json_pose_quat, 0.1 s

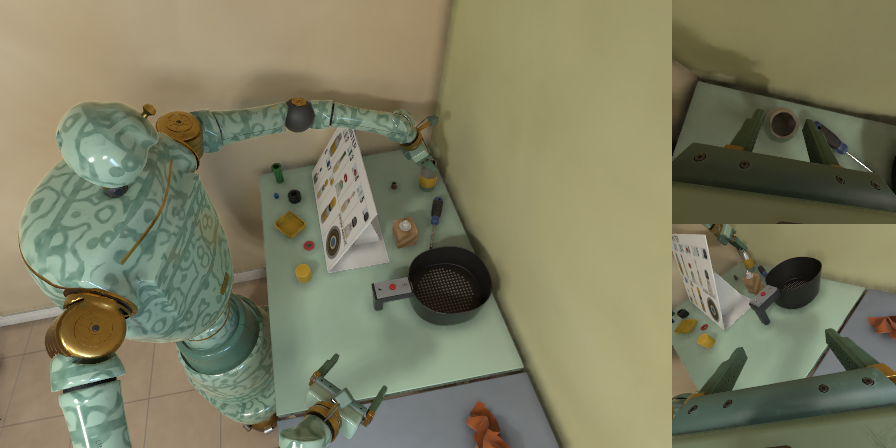R 519 -207 197, 38 76 -52, 89 -46 -2, 110. L 694 497 123, 53 15 -84, 28 -96 0, 55. Base. Camera 567 -420 1071, -13 56 -82, 99 11 -8
{"right": {"position": [0.519, -0.207, 0.197], "rotation": [0.261, -0.750, -0.448, -0.412], "gripper": 0.110}, "left": {"position": [0.694, 0.497, 0.123], "rotation": [0.039, -0.949, -0.137, -0.283], "gripper": 0.055}, "base": [0.000, 0.000, 0.000]}

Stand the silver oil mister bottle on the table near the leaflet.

{"left": {"position": [0.694, 0.497, 0.117], "rotation": [0.040, -0.948, -0.137, -0.284]}}
